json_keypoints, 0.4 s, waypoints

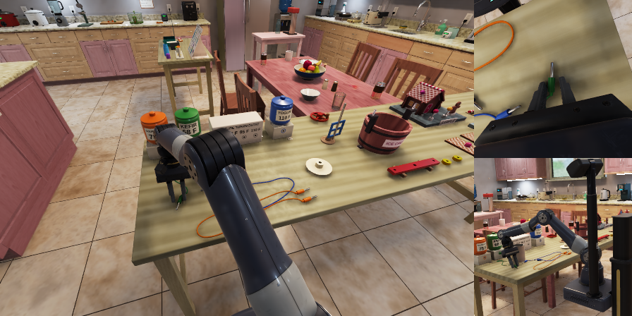R 527 218 16, -41 1 -91, 3 100 -1, 27. Base. Head -14 40. Camera 24 134 588, 74 -19 -64, -24 -97 0
{"arm": {"points": [576.9, 217.3, 125.6, 526.8, 194.6, 16.4, 528.2, 241.9, 16.2]}, "base": [0.0, 0.0, 0.000], "head": [-0.247, 0.694]}

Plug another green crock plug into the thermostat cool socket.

{"arm": {"points": [576.7, 217.6, 125.7, 526.7, 197.4, 16.5, 528.0, 239.8, 16.3]}, "head": [-0.249, 0.694]}
